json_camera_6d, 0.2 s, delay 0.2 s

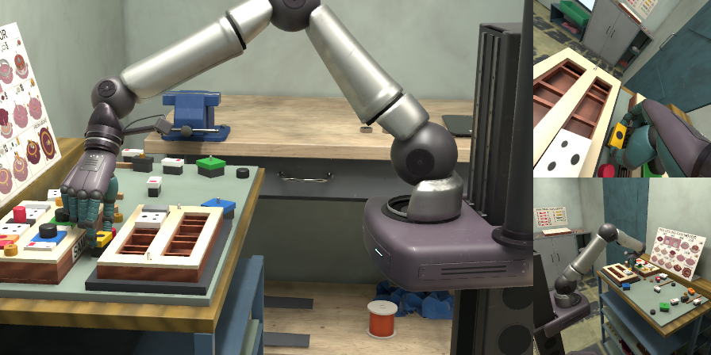R -276 94 1405, -1 96 29, -24 28 -93, 25, tips 15 19 124, 15 74 125, 6 44 72, -10 41 64, -21 39 58. Base. Camera 547, 0 -96 -29
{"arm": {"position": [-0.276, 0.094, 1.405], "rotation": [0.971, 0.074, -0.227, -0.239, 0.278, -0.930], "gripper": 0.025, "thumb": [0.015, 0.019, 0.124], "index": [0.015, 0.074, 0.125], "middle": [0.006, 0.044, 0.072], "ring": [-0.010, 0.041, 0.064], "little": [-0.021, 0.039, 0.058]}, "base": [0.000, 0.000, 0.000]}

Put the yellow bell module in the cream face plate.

{"arm": {"position": [-0.275, 0.083, 1.402], "rotation": [0.970, 0.074, -0.232, -0.243, 0.278, -0.929], "gripper": 0.009, "thumb": [0.017, 0.037, 0.120], "index": [0.017, 0.056, 0.121], "middle": [0.006, 0.044, 0.068], "ring": [-0.010, 0.041, 0.060], "little": [-0.020, 0.040, 0.054]}, "base": [0.000, 0.000, 0.000]}
